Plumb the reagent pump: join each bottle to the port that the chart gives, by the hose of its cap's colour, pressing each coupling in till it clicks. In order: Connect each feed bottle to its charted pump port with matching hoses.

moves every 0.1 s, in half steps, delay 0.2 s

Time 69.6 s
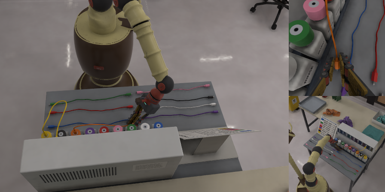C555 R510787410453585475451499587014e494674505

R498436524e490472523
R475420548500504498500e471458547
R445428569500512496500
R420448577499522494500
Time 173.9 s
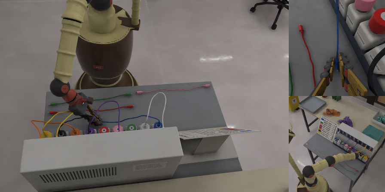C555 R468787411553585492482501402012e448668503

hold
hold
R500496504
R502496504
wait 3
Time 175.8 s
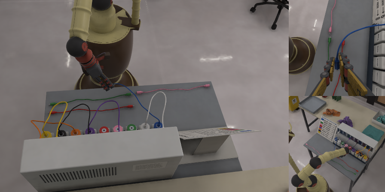C555 R480748444538592506545487412012e458643537

R519392472487438515500
R526400456487438515500
R536416439487440515500
R544432422485440515500
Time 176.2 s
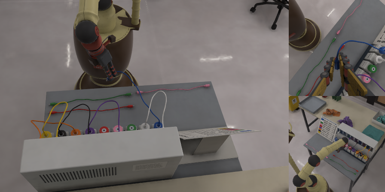C555 R484725438524596511581487442012e461638533

R549450406485440513500
R554466397485442513500
R555486391485448513500
R555502389485452511500e546552400
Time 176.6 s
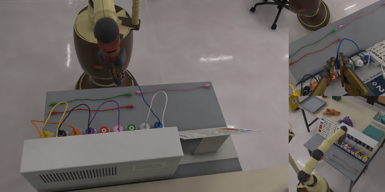C555 R494714418509599509598492484012e468639515

R550524392487460509500
R546544398489470507500
R539568411492482503500
R529586428
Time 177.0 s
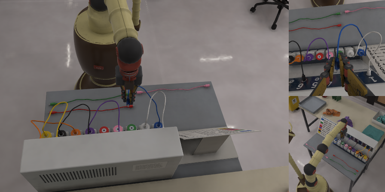C555 R507721392499600503599500516012e478650494

R519586452496500498500
R509570471
R501538490
R498510500
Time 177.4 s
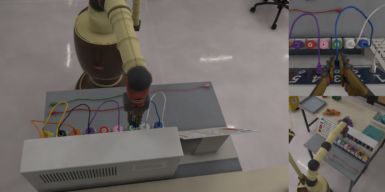C555 R511738382499600502599500517012e482662483

hold
hold
hold
hold
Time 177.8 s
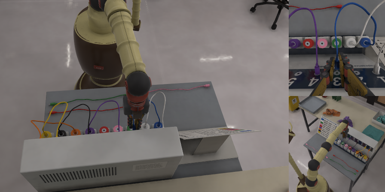C555 R511739382500600501599500517012e481662483

R498498502
hold
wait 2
R500502498500498500500
R501508492
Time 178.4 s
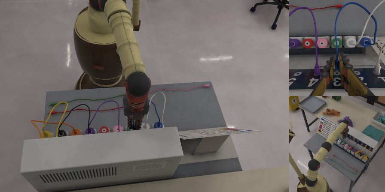C555 R511739382500600501599500517012e481662483

R501506490
R499500492
R498494496
R498494498
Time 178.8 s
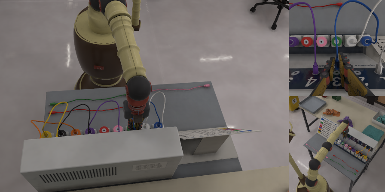C555 R511741379500600501598500517012e482665480

R498494498
R500494496
R500494496
hold
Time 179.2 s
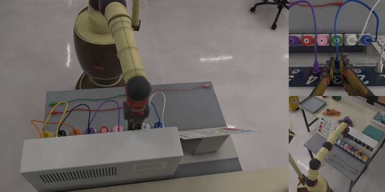C555 R511740379500600502598500517012e482666479

hold
R500494496
R501494492
R501494490
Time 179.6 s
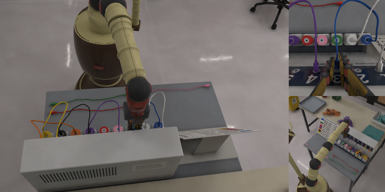C555 R511740378499600502599500517012e482666479

R501494490
R501492488
R501492488
hold
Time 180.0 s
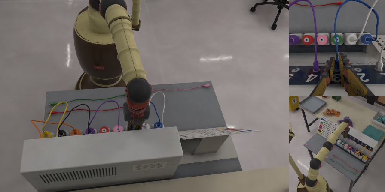C555 R511740377499600503598500517012e483668477

R500492496
hold
hold
R500494500
R500496502498500498515
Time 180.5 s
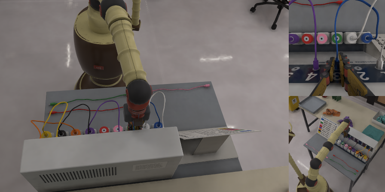C555 R511740377499600502599500517012e483668476

R500498504
R500498504498498500500
hold
hold
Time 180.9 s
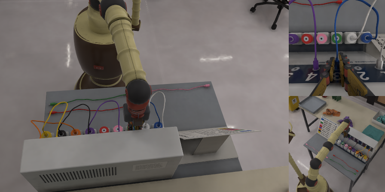C555 R511741377500600502599500517013e483667477

hold
R498488504
R497466510e503504494
R498440522500502500500e500488504
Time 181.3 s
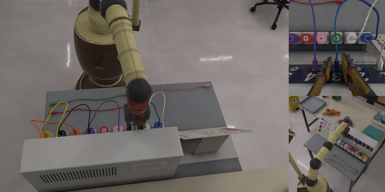C555 R511741377500600501598500518027e483667478

R497420548500508500500
R497416572500516500500
R497430594500528500500e489426573
R498450606500538500500e486428585
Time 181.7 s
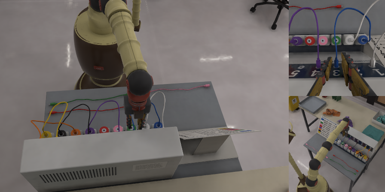C555 R511728383500600501599500514027e481656487

R497470614502546500500e483438589
R497486616502552498500
R499494616502558498500
R499502618502560500500
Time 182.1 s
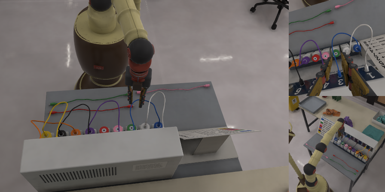C555 R511719406500600500599500484027e477641509

R501514617502562500500
R503526613502564500500
R504544607504564498500
R505562597502562498500
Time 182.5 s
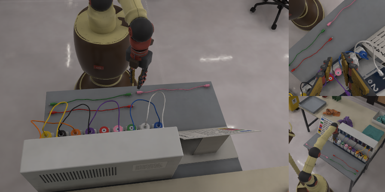C555 R512722434500600499578499438027e472634530

R508580581502560498500
R510590567502556500500
R511598553502552500500
R510602543500546498500
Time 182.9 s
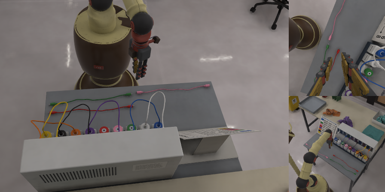C555 R514739452500600500544500410027e470635541

R508606539500536498500
R507604535500526498500
R506590525500514500500
R503570514500506500500
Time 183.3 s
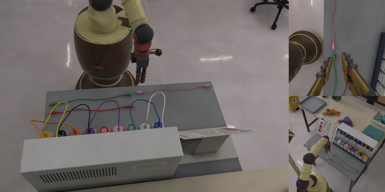C555 R516759459500600500519500402027e472640539

R499536506
hold
R498494502
hold
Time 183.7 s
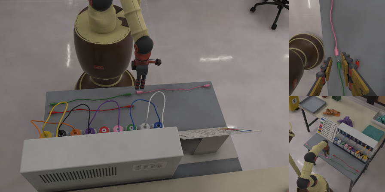C555 R517772461499600500514501401027e474643537

R502502502
R512526503500496498500
R519552508500492498500
R519562508502494500500
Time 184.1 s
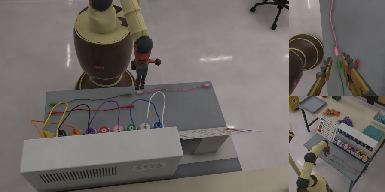C555 R518774462500600500515500401027e474644536

R513558507
R506544505500498498500
R502530504498498498500
R500514504
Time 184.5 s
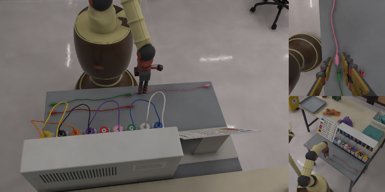C555 R521787463500600502518502402027e479649530

hold
hold
R498496502500500500473
hold
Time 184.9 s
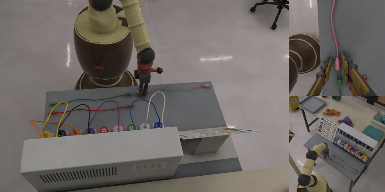C555 R521789463500600501519501402027e479650529

hold
hold
hold
hold
hold
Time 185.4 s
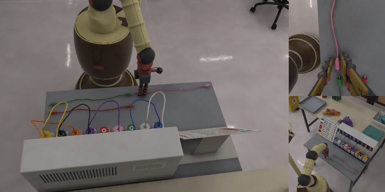C555 R521789463500600501519501402015e479650529

hold
hold
hold
hold
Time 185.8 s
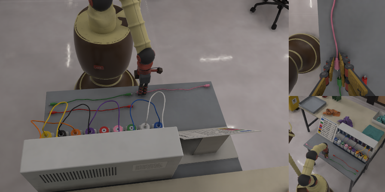C555 R521789463500600501519501402014e479650529

hold
R492466497
R485434491498502496500
R468414475492512481500
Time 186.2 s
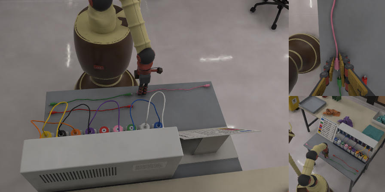C555 R520785462500600501518501402014e479649530

R453416463487520467500
R450428457482526454500
R454444455481528450500
R458458456479530450500e463506549
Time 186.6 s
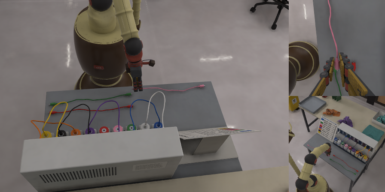C555 R511769454527596488501488401014e467642542

R460464454479530452500
R460468456479530452500e481518528
R462468454477530450500e487512507
R462472454477532448500e488518495
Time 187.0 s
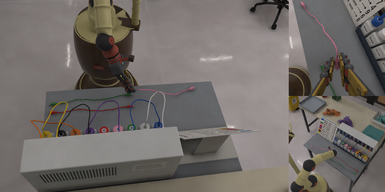C555 R503762444554577466473477407014e460645551

R464474452479532448500
R467474449479530448500
R467472447477530448500
R465476442477532448500
